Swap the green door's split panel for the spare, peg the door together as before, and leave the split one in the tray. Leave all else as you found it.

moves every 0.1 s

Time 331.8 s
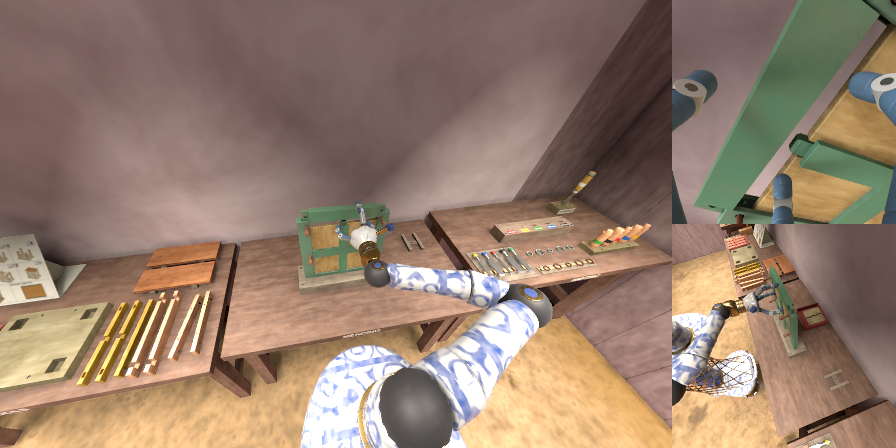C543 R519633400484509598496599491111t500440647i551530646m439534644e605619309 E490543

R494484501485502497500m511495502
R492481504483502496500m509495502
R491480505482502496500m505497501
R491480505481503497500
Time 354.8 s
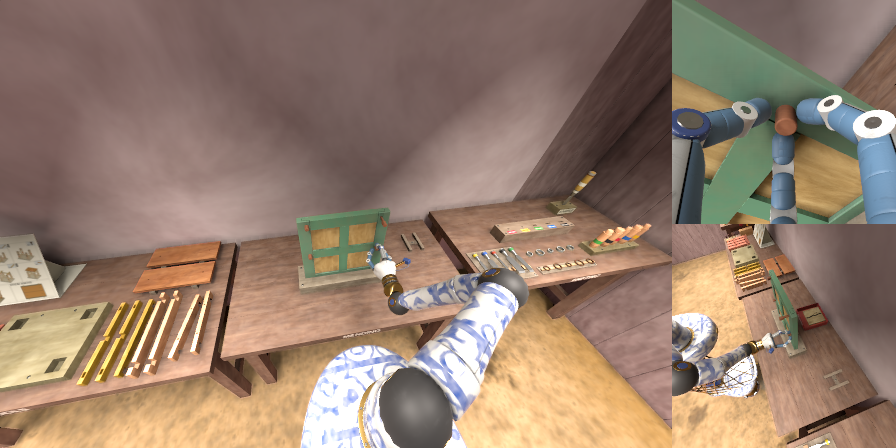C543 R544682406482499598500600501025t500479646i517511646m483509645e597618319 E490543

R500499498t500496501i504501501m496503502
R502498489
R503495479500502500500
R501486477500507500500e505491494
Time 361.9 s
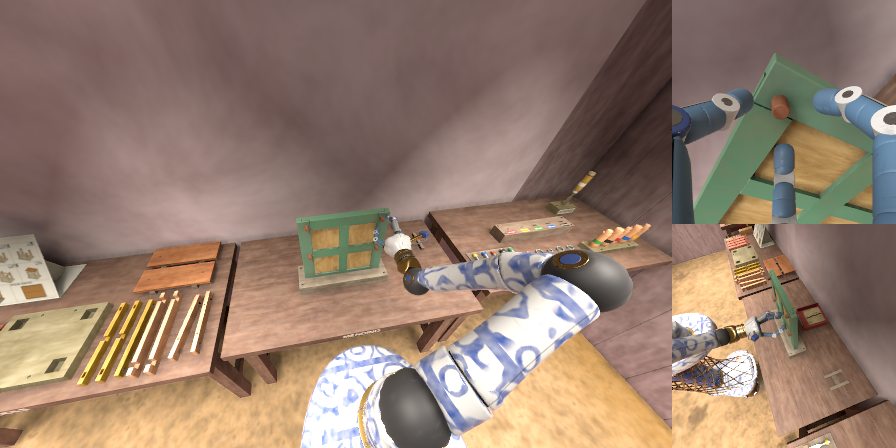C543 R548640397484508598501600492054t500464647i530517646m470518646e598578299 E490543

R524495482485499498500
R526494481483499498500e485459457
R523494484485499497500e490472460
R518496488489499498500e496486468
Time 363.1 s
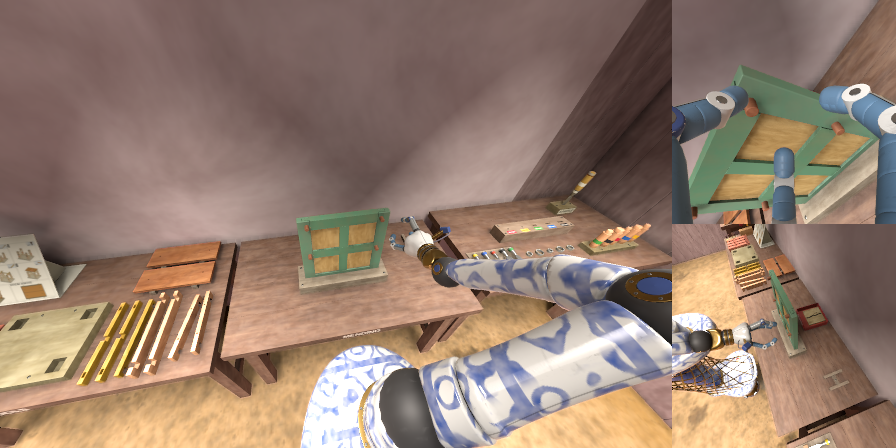C543 R559638389483534593505594467060t500462647i533519646m467519646e593561277 E490543

hold
hold
hold
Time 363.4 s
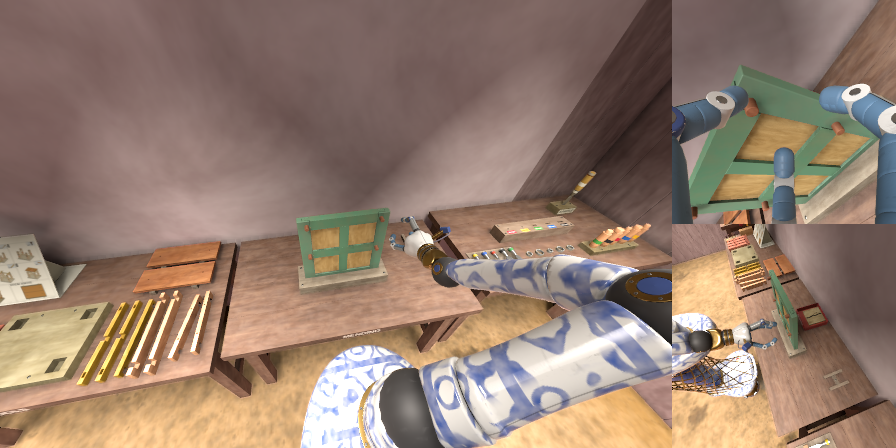C543 R559638389483534593505594467060t500462647i533519646m467519646e593561277 E490543

hold
hold
hold
hold
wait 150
done
